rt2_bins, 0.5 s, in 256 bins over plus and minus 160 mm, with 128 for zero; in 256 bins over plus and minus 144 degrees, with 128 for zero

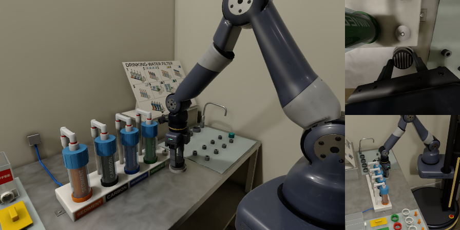R 452 157 37, 0 0 -100, 54 -84 0, 54. Base. Camera -82 498 418, 82 -49 -31, -51 -86 1

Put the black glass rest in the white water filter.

0 128 127 117 128 128 128 153 128 128 128
